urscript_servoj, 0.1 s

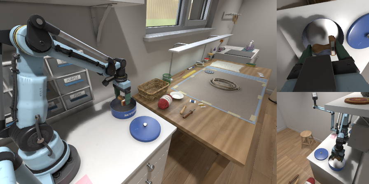R joints -14 22 124 0 90 11, 388 100 88, -1 0 -100, 5 -100 0, 77. Camera 62 -375 489, 59 62 -53, 72 -69 0
servoj([-0.2515, 0.3868, 2.1640, 0.0030, 1.5759, 0.1976])
rq_move(46)

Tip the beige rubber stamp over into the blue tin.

servoj([-0.2510, 0.3980, 2.1838, 0.0037, 1.5748, 0.1968])
rq_move(73)
